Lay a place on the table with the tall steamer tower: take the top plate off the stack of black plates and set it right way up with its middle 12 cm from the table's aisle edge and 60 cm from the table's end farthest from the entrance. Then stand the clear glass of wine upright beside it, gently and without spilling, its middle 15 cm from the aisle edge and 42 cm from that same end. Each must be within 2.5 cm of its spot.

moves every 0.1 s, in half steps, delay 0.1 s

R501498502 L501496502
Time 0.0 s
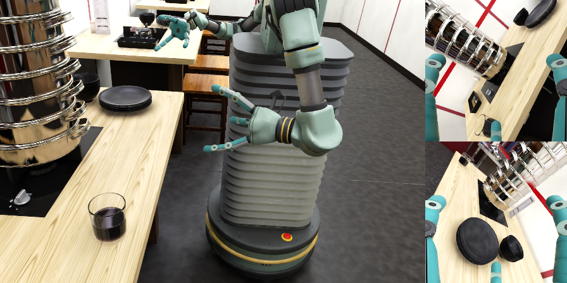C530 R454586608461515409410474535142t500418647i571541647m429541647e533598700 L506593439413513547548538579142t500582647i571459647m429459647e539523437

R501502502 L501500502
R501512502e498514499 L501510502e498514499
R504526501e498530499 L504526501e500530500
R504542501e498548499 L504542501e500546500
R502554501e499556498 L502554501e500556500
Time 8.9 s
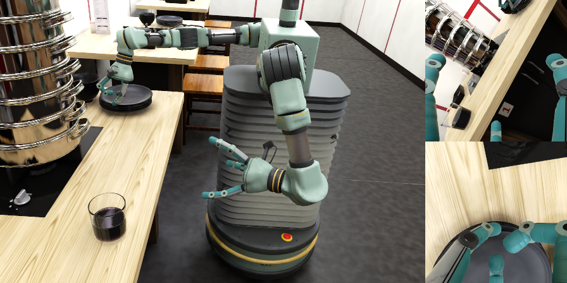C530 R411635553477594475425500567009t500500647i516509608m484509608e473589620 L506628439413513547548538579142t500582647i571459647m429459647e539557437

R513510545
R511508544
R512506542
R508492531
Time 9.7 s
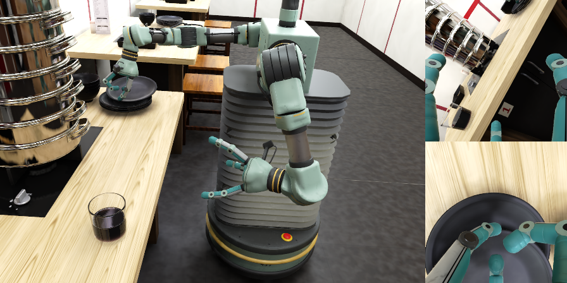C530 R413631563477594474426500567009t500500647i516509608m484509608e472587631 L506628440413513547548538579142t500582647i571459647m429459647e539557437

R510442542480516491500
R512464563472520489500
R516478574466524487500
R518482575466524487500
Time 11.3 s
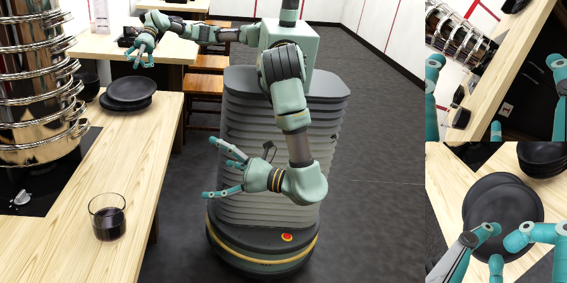C530 R422616606474563426476570567009t500500647i516509608m484509608e494602687 L506628440413513547548538579142t500582647i571459647m429459647e539557437

R511522546468508479500
R510526542471508478500
R508528539471506478500
R508528539470506480500
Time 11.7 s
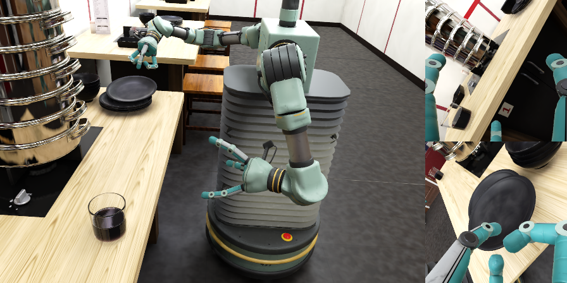C530 R423620613477551417490583554009t500500647i516509608m484509608e500608691 L506628440413513547548538579142t500582647i571459647m429459647e539557437

R509530537470504480500
R507528537472504480500
R508526533476504481500
R506518524483504487500
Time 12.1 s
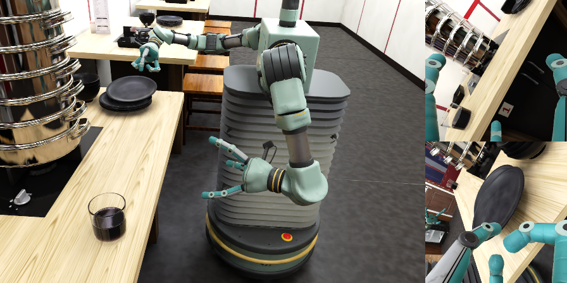C530 R424625619480539410502592539009t500500647i516509608m484509608e504614692 L506628440413513547548538579142t500582647i571459647m429459647e539557437

R505510514489502493500
hold
hold
hold
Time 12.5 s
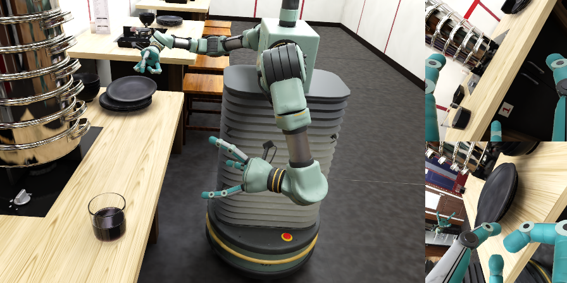C530 R425627622481534408507594533009t500500647i516509608m484509608e505615692 L506628440413513547548538579142t500582647i571459647m429459647e539557437

hold
Rt500496501i501501504m499501504
Rt500476507i509505521m491505521
Rt500447507i529517537m471517537
Rt500436502i543525534m456525534
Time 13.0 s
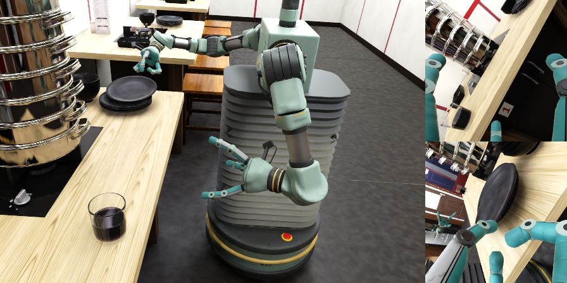C530 R425627622481534408507594533037t500477653i525514629m476514629e505615692 L506628440413513547548538579142t500582647i571459647m429459647e539557437

Rt500445495i546526518m454526518
Rt500465492
Ri515508498
Rm495503499
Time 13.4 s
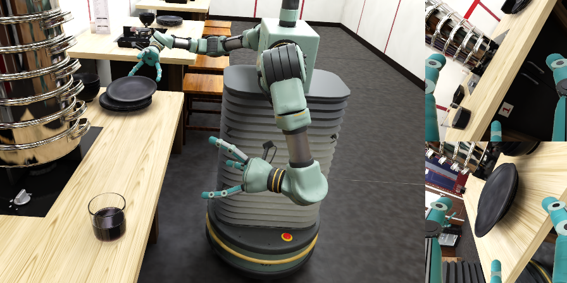C530 R425627622481534408507594533142t500420648i570540647m431540647e505615692 L506628440413513547548538579142t500582647i571459647m429459647e539557437

hold
R501502490t500508500i493496500m507496500
R499508471t500513500i490494500m511494500
R497516450i490495500
R493518438502500499500t500502500i496498501m503498501
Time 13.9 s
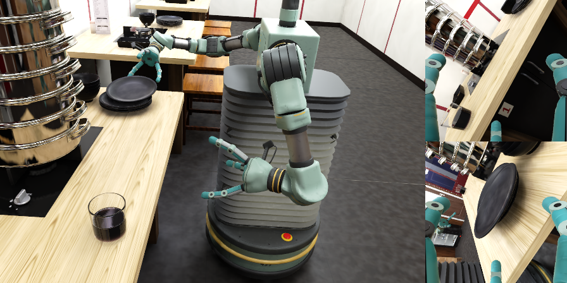C530 R425628619481534408507594533128t500429647i563536647m438536647e504616690 L506628440413513547548538579142t500582647i571459647m429459647e539557437

R492516436t500513502i481489503m519489503
R491510440t500498500i498499500m502499500
R491504446t500499498
R492500450t500500499i499499499m501499499
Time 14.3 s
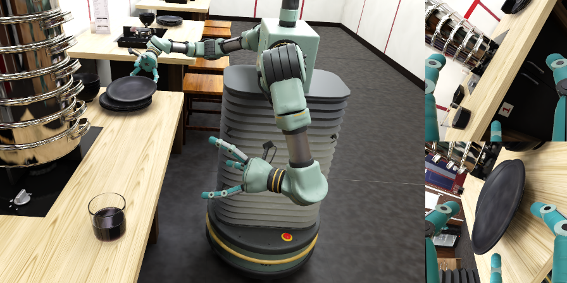C530 R423631608481535408508594534109t500434648i553530649m447530649e500618685 L506628439413513547548538579142t500582647i571459647m429459647e539557437

R494498459t500518500i479488499m521488499
R496498468t500500499i503502499m497502499
R497496479t500495499
R498494483i517509498m484509498
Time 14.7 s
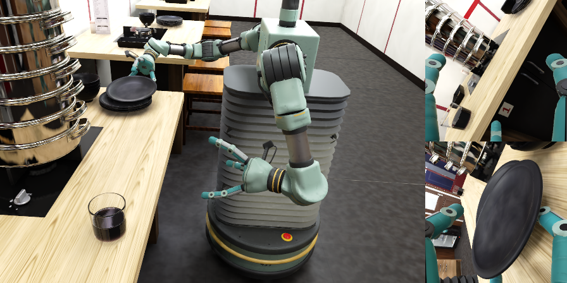C530 R422631600481535408508594534098t500440647i548528648m452528648e497619681 L506628440413513547548538579142t500582647i571459647m429459647e539557437

R499496487i508504498
R500496492i502501499m498501499
hold
hold
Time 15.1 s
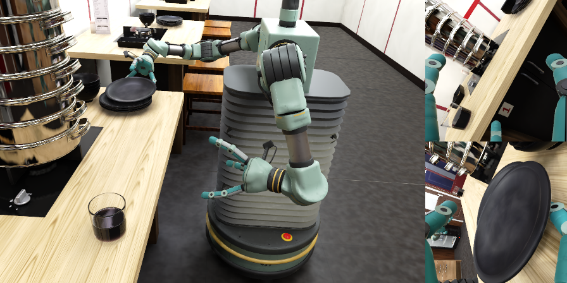C530 R421631598481535408508594534120t500433647i559534646m441534646e497619680 L506628440413513547548538579142t500582647i571459647m429459647e539557437

hold
Rt500511500
Rt500533500
Rt500523504
Rt500528499
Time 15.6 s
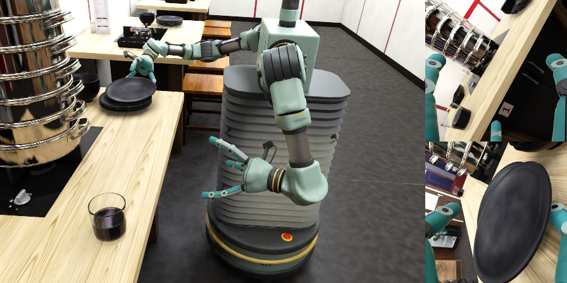C530 R421631598481535408508594534106t500452648i559534646m441534646e497619680 L506628440413513547548538579142t500582647i571459647m429459647e539557437

Rt500535486
Rt500536483
Rt500531481
Rt500522485
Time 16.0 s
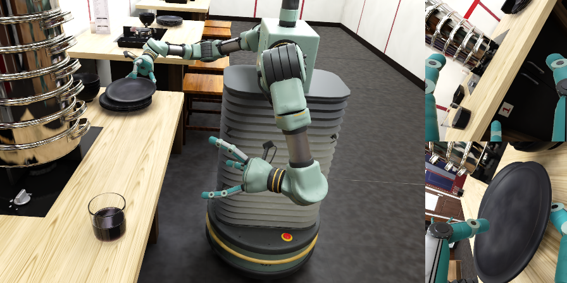C530 R421631598481535408508594534080t500492635i559534646m441534646e497619680 L506628440413513547548538579142t500582647i571459647m429459647e539557437

Rt500518488
Rt500516490
Rt500515490
Rt500514489
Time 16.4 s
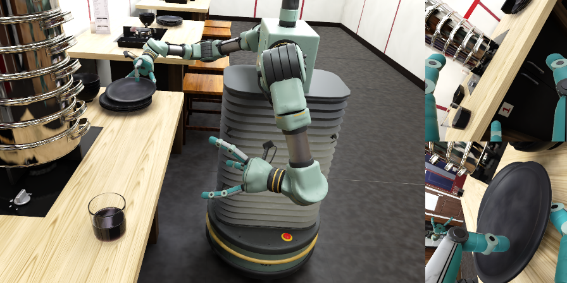C530 R421631598481535408508594534084t500515620i559534646m441534646e497619680 L506628440413513547548538579142t500582647i571459647m429459647e539557437

Rt500511491
Rt500512486
Rt500510476
Rt500510483
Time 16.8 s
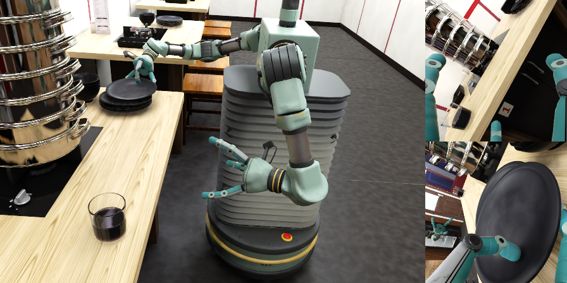C530 R421631598481535408507594534093t500525615i559536646m441536646e496619680 L506628439413513547548538579142t500582647i571459647m429459647e539557437

R501498504t500506488m500497501
R501498504500500500500t500503491
R503494505t500500494i500495501m500496501
R502484507t500498497
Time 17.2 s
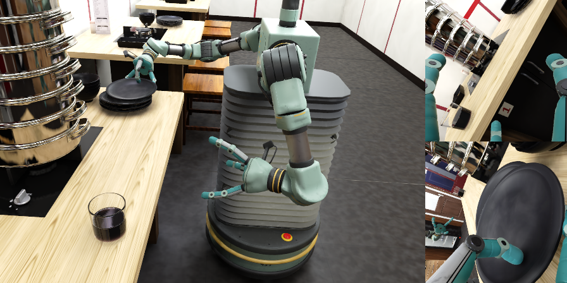C530 R421630598481534408507594534096t500526612i560538645m440538646e496619680 L506628440413513547548538579142t500582647i571459647m429459647e539557437

R504474509498500501500
R505460512495500503500t500502492
R505454514491500504500t500504489
R504448516487500503500t500505488
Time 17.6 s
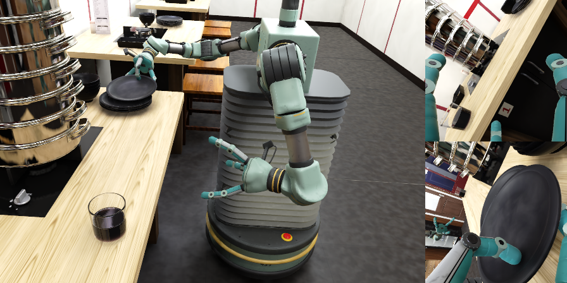C530 R421626599481533408507594532094t500524609i560537646m440537646e497617682 L506628440413513547548538579142t500582647i571459647m429459647e539557437

R504454516487500503500t500504490
R505468512489500501500t500502492
Rt500501493
hold
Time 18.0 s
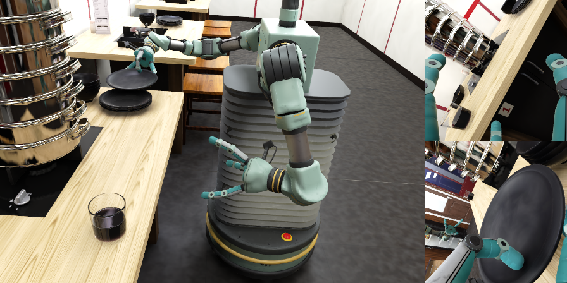C530 R422619601480527406506596526096t500525605i561539645m440539646e498616683 L506628440413513547548538579142t500582647i571459647m429459647e539557437

hold
hold
hold
R502496501e495488503
Re495474511
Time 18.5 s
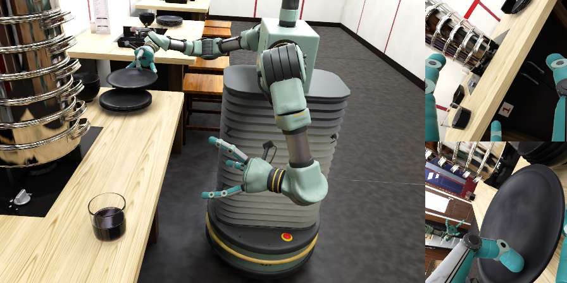C530 R422619601481526406506596526096t500524603i561539645m440539646e498616683 L506628439413513547548538579142t500582647i571459647m429459647e539557437

Re493462517
Re495458517
Re496458515
R504496499e493462511
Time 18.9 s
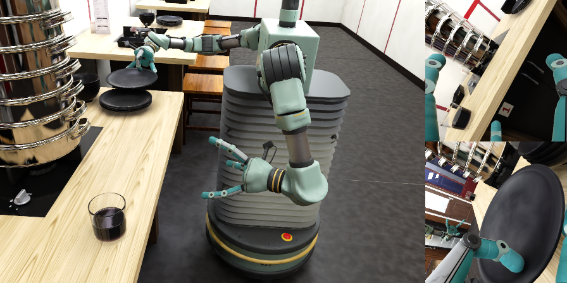C530 R422619601481526405506596526095t500524603i561539645m440539646e497609687 L506628440413513547548538579142t500582647i571459647m429459647e539557437

R508498484
R514498462
R520496433499498502500
R526494410
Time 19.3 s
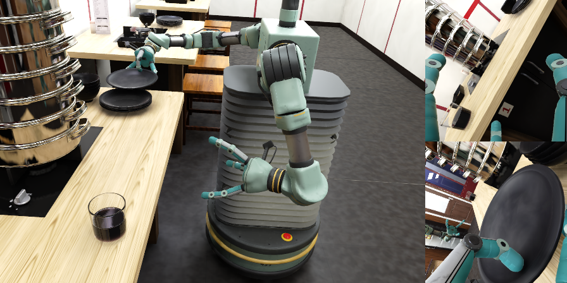C530 R423619597480526406506596526095t500524603i561539645m440539646e496607687 L506628440413513547548538579142t500582647i571459647m429459647e539557437

R532494395498496501500
R535496389498498499500
R533496389498498499500
R533496389
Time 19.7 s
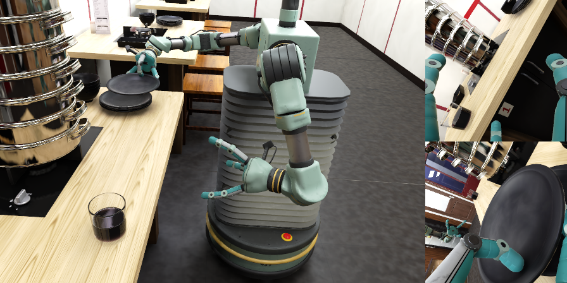C530 R428619579482526405505597525096t500524603i561539645m440539646e491607680 L506628439413513547548538579142t500582647i571459647m429459647e539557437

R531496388
R529498388498498499500
R528498387
R526500387
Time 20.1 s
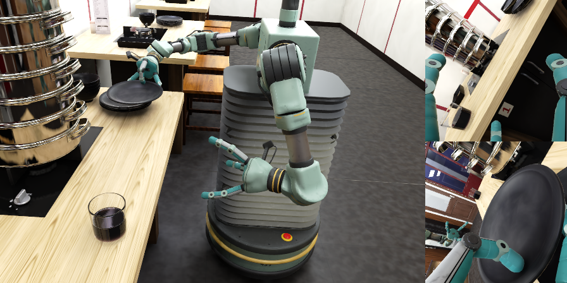C530 R433619559483525405505597525096t500524603i561539645m440539646e485605670 L506628440413513547548538579142t500582647i571459647m429459647e539557437

R524500386499498502500
R522502386
R520504385498498501500
R519504387
